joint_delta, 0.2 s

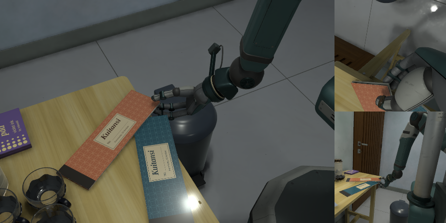R joints -59 43 127 -39 171, 358 471 10, 43 90 -7, 8 -12 -99, 23, tips 15 27 124, 21 66 125, 4 66 125. Torso joints 472. Camera -255 751 719, 60 -30 -74, -45 -89 0

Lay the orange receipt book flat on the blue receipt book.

R499503486511499490t500505500i500495500m500495500
